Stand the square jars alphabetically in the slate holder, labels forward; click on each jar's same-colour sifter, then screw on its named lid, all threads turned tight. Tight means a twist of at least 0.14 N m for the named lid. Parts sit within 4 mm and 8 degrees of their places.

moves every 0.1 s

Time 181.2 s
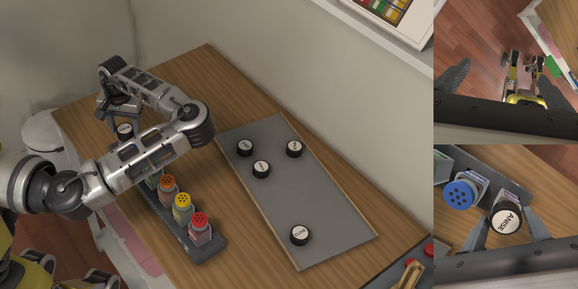C548 R437764495500600499400500509057e488705444 L335707518500600500595500469110e279668475

R500501500501446501500
R500500500501447500495
R500500500500463500500e500502501
R500500500500484500495
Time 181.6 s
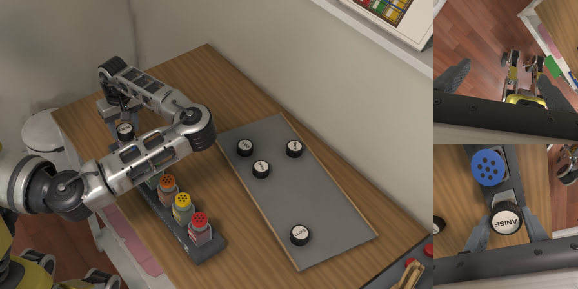C548 R437765495500600500418500443052e488707444 L335707518500600500595500469110e279668475

R500500500500497500500
R500500500500500500495
hold
R500500500500502500500
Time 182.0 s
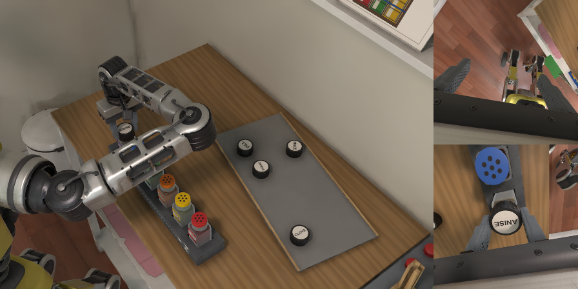C548 R437765495500600500420500440047e488706444 L335707518500600500595500469110e279668475

R500500500500513500500
R500501500500527500500
R500501500500540500500
R500501500500549500500e498494500
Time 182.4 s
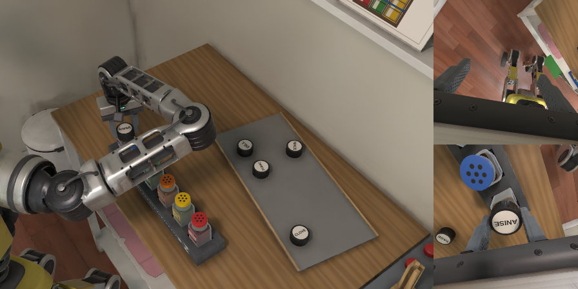C548 R437765495500600500404500472047e488706444 L335707518500600500595500469110e279668475

R500501500500554500500
R500501500500556500500
R500501500500556500500e498494500
R500501500500556500500
